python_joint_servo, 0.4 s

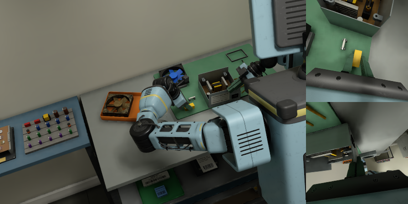R joints 88 26 -82 96 93 -40 -32, 481 68 92, 3 80 -60, -100 3 0, 2. L joints 79 55 -68 91 -82 67 -61, 515 262 29, 4 -51 -86, -100 -6 -1, 23. Torso joints 441. Base. Camera -572 575 1235, 69 -10 -71, -26 -96 -13
right.servo_j([1.538, 0.460, -1.430, 1.677, 1.621, -0.704, -0.556])
right.gripper.move(0.002)
left.servo_j([1.387, 0.963, -1.193, 1.583, -1.436, 1.162, -1.057])
left.gripper.move(0.023)
torso.move(0.441)
base.move(0.000, 0.000, 0.000)

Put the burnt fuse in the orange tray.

right.servo_j([1.528, 0.457, -1.434, 1.668, 1.619, -0.698, -0.567])
right.gripper.move(0.000)
left.servo_j([1.385, 0.962, -1.194, 1.582, -1.436, 1.159, -1.060])
left.gripper.move(0.032)
